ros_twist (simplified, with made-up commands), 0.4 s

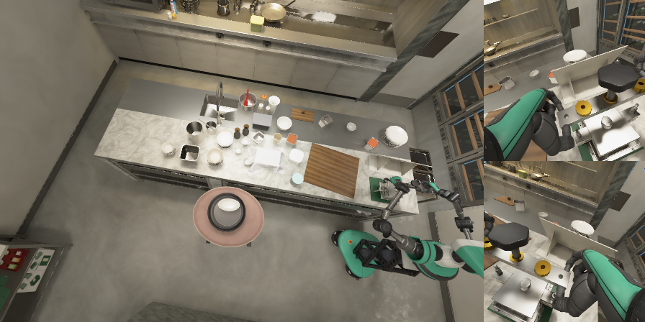R 531 69 312, -1 37 -93, 100 2 0, 16, tips 20 25 107, 20 67 109, 6 45 62, -10 43 56, -22 42 51. L 528 282 313, 1 -37 -93, -100 -3 0, 16, tips 17 -26 107, 17 -68 108, 6 -45 63, -10 -43 56, -22 -42 51. Base. Camera -174 1575 1925, 37 2 -93, 18 -98 5

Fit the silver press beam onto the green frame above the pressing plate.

right_twist: {linear: {x: -0.003, y: -0.016, z: -0.066}, angular: {x: 0.00, y: 0.00, z: 0.00}}
right_gripper: {position: 0.001}
right_thumb: {thumb_x: 0.000, thumb_y: 0.000, thumb_z: 0.000}
right_index: {index_x: 0.000, index_y: 0.000, index_z: 0.000}
right_middle: {middle_x: 0.000, middle_y: 0.000, middle_z: 0.000}
right_ring: {ring_x: 0.000, ring_y: 0.000, ring_z: 0.000}
right_little: {little_x: 0.000, little_y: 0.000, little_z: 0.000}
left_twist: {linear: {x: -0.003, y: -0.018, z: -0.067}, angular: {x: 0.00, y: 0.02, z: -0.02}}
left_gripper: {position: 0.001}
left_thumb: {thumb_x: 0.000, thumb_y: 0.000, thumb_z: 0.000}
left_index: {index_x: 0.000, index_y: 0.000, index_z: 0.000}
left_middle: {middle_x: 0.000, middle_y: 0.000, middle_z: 0.000}
left_ring: {ring_x: 0.000, ring_y: 0.000, ring_z: 0.000}
left_little: {little_x: 0.000, little_y: 0.000, little_z: 0.000}
cmd_vel: {linear: {x: 0.000, y: 0.000}, angular: {z: 0.000}}
